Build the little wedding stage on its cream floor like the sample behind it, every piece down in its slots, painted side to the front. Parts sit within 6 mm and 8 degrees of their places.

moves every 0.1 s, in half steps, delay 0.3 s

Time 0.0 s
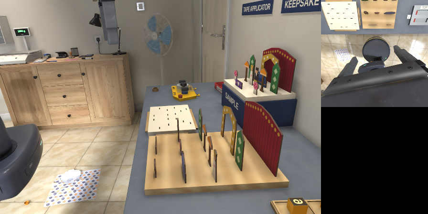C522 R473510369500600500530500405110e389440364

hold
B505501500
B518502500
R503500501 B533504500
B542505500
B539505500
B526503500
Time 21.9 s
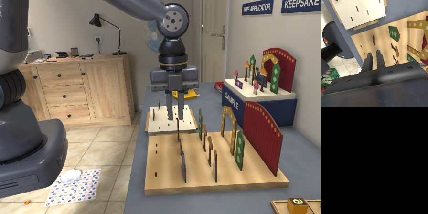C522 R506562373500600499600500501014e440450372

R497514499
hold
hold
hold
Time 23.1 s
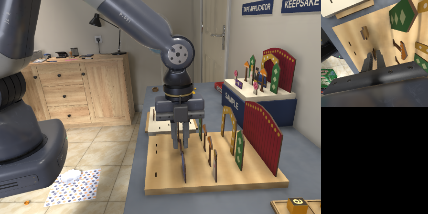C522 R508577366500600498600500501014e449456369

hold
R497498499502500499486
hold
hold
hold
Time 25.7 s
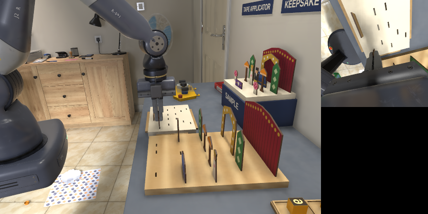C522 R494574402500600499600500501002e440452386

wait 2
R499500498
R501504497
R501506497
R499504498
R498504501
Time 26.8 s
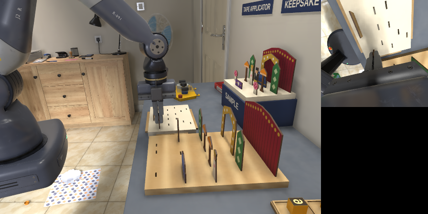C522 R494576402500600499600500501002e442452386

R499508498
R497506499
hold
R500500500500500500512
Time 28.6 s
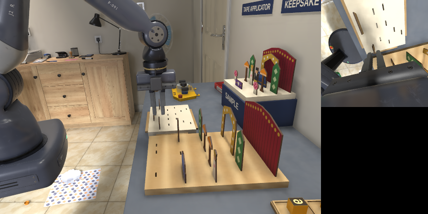C522 R494567400500600499600500501014e436449383

R524496404
R523500402
R526500403
R525504406
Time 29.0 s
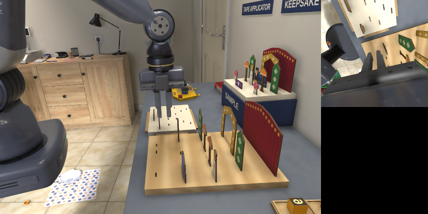C522 R499563382500600500600500501014e436448375

R522508411
R518510423
R515512441
R510514462
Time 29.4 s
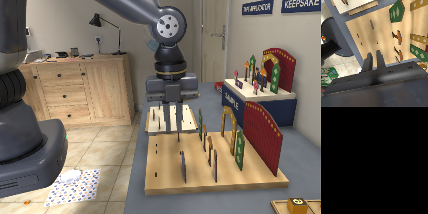C522 R505563361500600500600500501014e440450367

R504516482
R500510494
R499504498
hold
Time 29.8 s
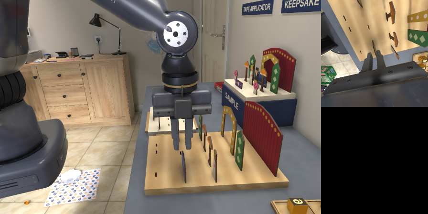C522 R508566347500600499600500501014e444453361

hold
hold
R498510501
R498522501497500499500
R500532500
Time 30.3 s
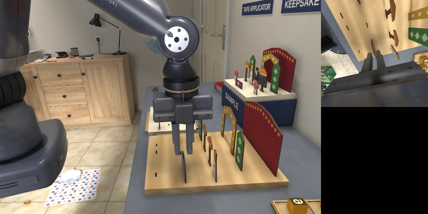C522 R508567347500600499600500501014e445454361

R500538500
R498532501
R498520501
R498508501
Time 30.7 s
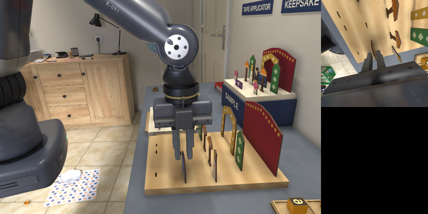C522 R508572347501600498600499501014e447455361

R499502498
hold
R500498500500500500486
hold
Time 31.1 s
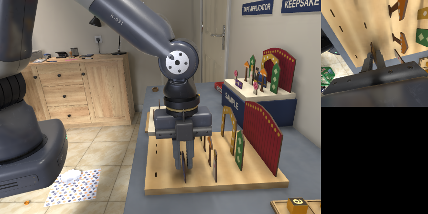C522 R508577347501600498600500501014e450457360

hold
hold
hold
hold
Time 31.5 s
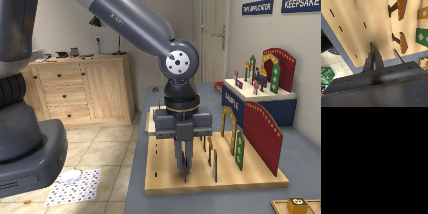C522 R508577347500600498600500501004e450457360

R500486500
R500470500
R498444507
R498426518
R498422541
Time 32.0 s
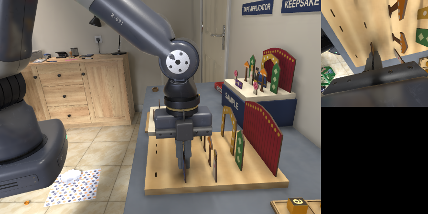C522 R508576347500600498600500501002e450457360

R498428565
R497444584
R497460595
R498476599
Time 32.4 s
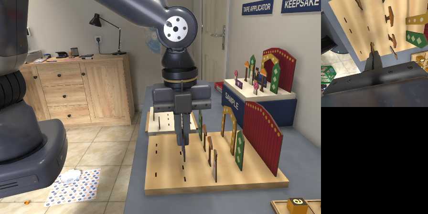C522 R508562351501600498600499501002e441451364

R499486601
R498492605
R498498603
R498504603
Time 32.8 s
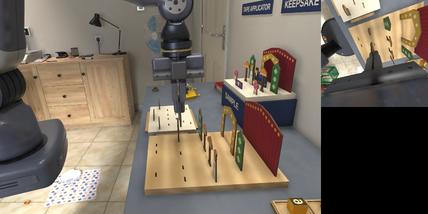C522 R508552371501600497600499501002e436448372

R499510603
R499518601
R497528597
R498542586
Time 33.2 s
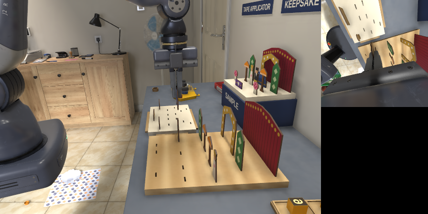C522 R508552394501600497600499501002e437449380

R500556575
R500560551
R500558528
R497544510
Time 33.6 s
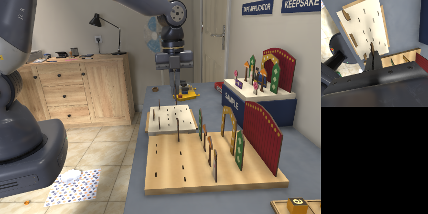C522 R508558415500600497600500501002e442453390

R498528501
R499512498
R499504498
hold
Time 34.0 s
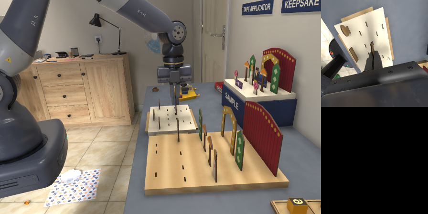C522 R508571423500600498600500501002e448459396

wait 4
R499500498
R499504498
R499506498
R499504498
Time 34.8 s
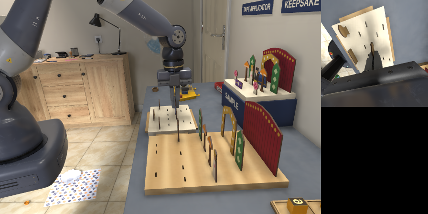C522 R508573423500600498600500501002e449460396

R499504498
R499504498
R499506498
R499506498
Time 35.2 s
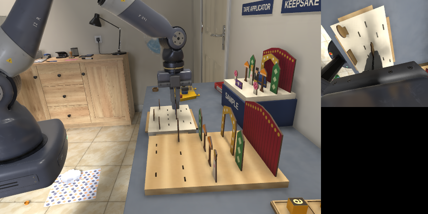C522 R508574423500600498600500501002e449460396

R499508498
R497508499
R497506499
hold
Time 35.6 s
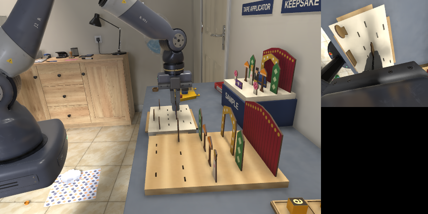C522 R508575423500600498600500501002e450461397

R499500498500500500512
hold
hold
hold
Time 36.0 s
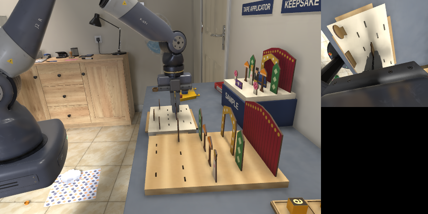C522 R508577423501600498600500501002e451461397

hold
hold
hold
hold
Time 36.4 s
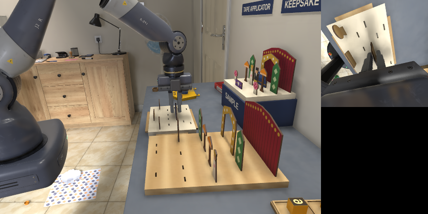C522 R508577423500600498600500501014e451461397

hold
hold
hold
hold
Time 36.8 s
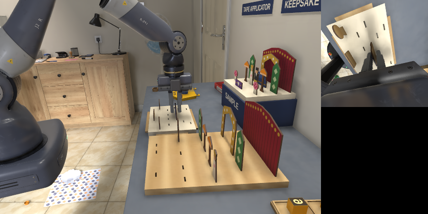C522 R508577423500600498600500501014e451461397

R499486498
R497468499
R497446499
R500432496
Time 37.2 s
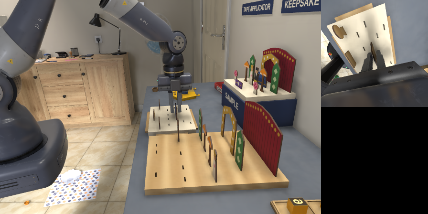C522 R508577423500600498600500501014e451461397

R504434475
R507446450
R513458425
R519472406
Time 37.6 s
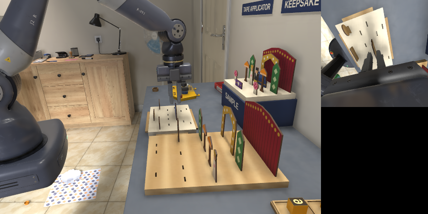C522 R508566423501600498600499501014e446457395

R521482394
R519490395
R521494394500500500500
R521496394
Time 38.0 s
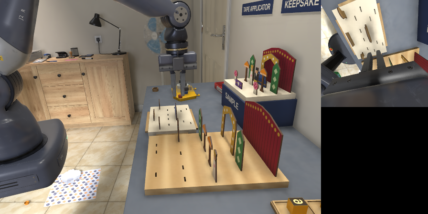C522 R511557408501600498600500501014e443453386

R521498396
R520500397
R519502395
R521504394
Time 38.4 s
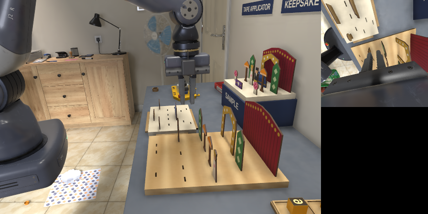C522 R515556385500600499600500501014e444452377

R520506397
R519510401
R516516415
R513518436
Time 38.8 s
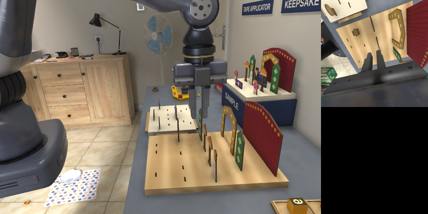C522 R520556362500600499600500501014e447454368

R507518461
R502518482
R500512494
hold
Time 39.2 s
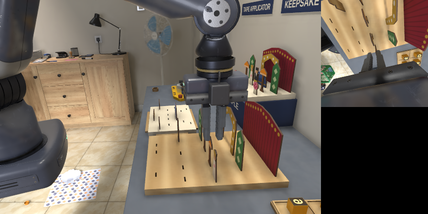C522 R524559344500600499600500501014e451458360

R498500501
hold
hold
R498510501
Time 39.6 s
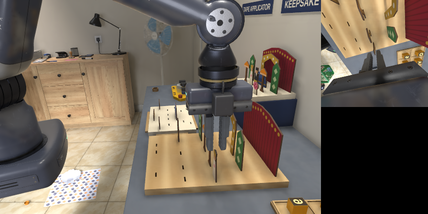C522 R524562341500600498600500501014e453460358

R498522501
R500536500
R498542501
R498536501502502499500
R498522501
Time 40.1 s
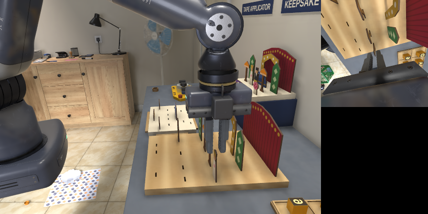C522 R524565341500600498600500501014e454461358

R499508498500500500500
hold
hold
R498498501500500500486
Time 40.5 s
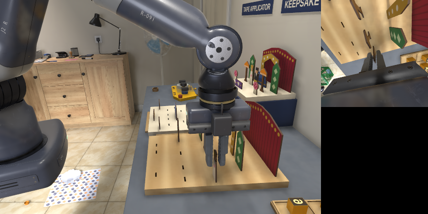C522 R524572341500600499600500501014e457463357

hold
hold
hold
hold
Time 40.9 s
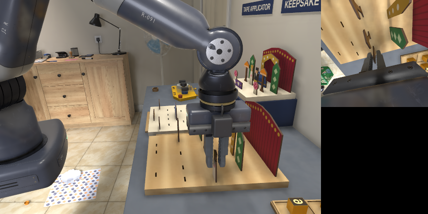C522 R524573341500600499600500501011e457464357

hold
R500486500
R498470501
R498444501
R498424501
